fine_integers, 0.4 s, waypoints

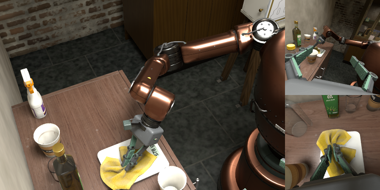R 779 -63 851, 52 12 -85, 23 -97 0, 8. L 514 242 1062, 19 -97 -14, -98 -19 -1, 138. Camera 977 507 1886, -27 -60 -75, -90 43 -1
77909,-6289,85094,-29378,-3499,-8479,788,51375,24219,106176,14565,-12096,12775,13800

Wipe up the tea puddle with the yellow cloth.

76962,-9630,84882,-29439,-3446,-8452,430,51367,24198,106189,14571,-12097,12773,13800
